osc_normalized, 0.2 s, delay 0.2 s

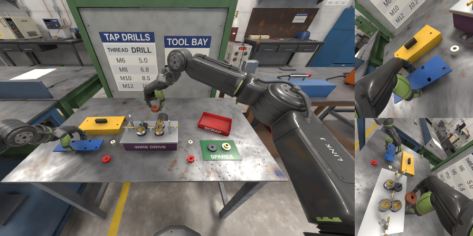R 538 99 1020, 1 1 -100, 36 93 1, 19, tips 15 24 124, 14 72 125, 7 45 63, -10 42 56, -22 41 51. L 449 456 870, 1 -1 -100, -100 -2 -1, 52, tips 15 -13 124, 24 -80 125, 6 -80 126, -10 -43 56, -22 -41 51. Base. Head 0 40. Camera 108 4 1318, 76 0 -64, 0 -100 0

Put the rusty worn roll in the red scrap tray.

[0.077, -0.261, -0.011, -0.004, -0.002, -0.021, 0.91, 0.000, 0.000, 0.000, 0.000, 0.000, 0.000, 0.000, 0.000, 0.000, 0.000, 0.000, 0.000, 0.000, 0.000, 0.000, 0.000, 0.000, 0.000, 0.000, 0.000, 0.000, 0.22, 0.000, 0.000, 0.000, 0.000, 0.000, 0.000, 0.000, 0.000, 0.000, 0.000, 0.000, 0.000, 0.000, 0.000, 0.000, 0.000, 0.000, 0.000, 0.000, 0.000]
